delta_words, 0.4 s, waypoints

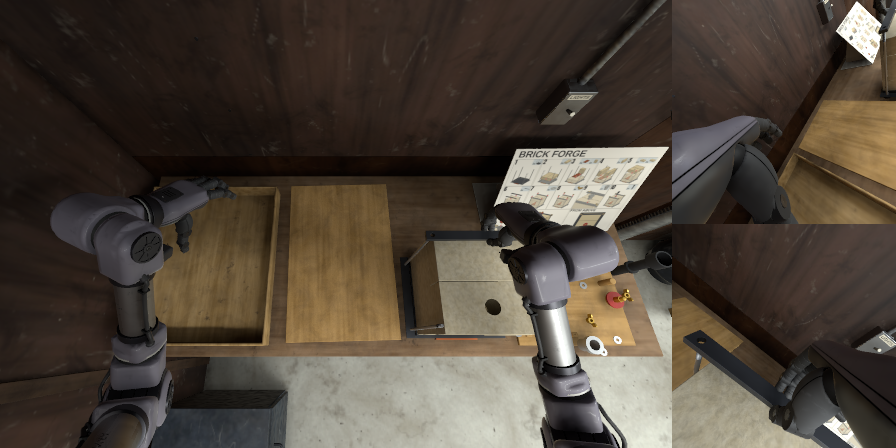R 350 628 224, 0 100 -1, -4 1 100, 16, tips 16 29 124, 22 61 125, 5 60 125, -12 43 56, -28 40 51. L -271 573 234, 0 100 0, -50 0 -87, 96, tips 15 25 117, 27 -118 116, 5 -119 117, -17 -119 114, -42 -113 95. Base. Head 0 68. Camera 934, 0 93 37, 100 0 0

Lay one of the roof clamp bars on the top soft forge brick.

R down 8 away 1 close 15t503528489i499485495m500487494r500500500l500500500 L right 0t500500500i500499499m500499501r500500500l500498499 B500500500
